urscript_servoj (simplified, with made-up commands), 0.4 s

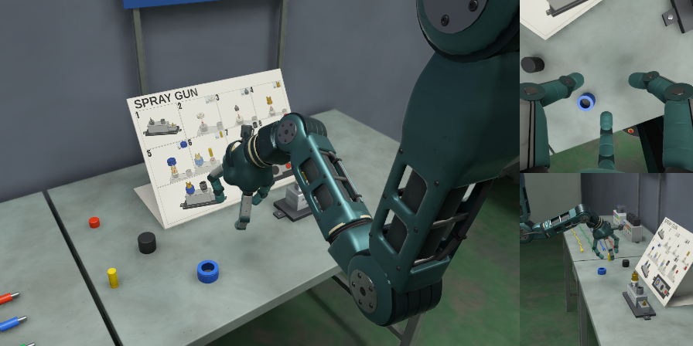R joints 26 -1 116 30 -68 135, 458 -126 977, 27 -9 -96, -93 -28 -24, 65, tips 0 -41 153, 35 20 153, -35 20 152. Torso joints 814. Base. Camera 0 394 1498, 52 -66 -54, -77 -64 4
servoj([0.4622, -0.0249, 2.0194, 0.5172, -1.1888, 2.3528])
rq_move(143)
set_thumb([0.000, -0.041, 0.153])
set_index([0.035, 0.020, 0.153])
set_middle([-0.035, 0.020, 0.152])
set_torso([0.814])
set_base([0.000, 0.000, 0.0000])

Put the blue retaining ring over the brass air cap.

servoj([0.2955, 0.0626, 1.8720, 0.4754, -1.3426, 2.4029])
set_middle([-0.036, 0.020, 0.152])
set_base([0.000, 0.000, 0.0002])
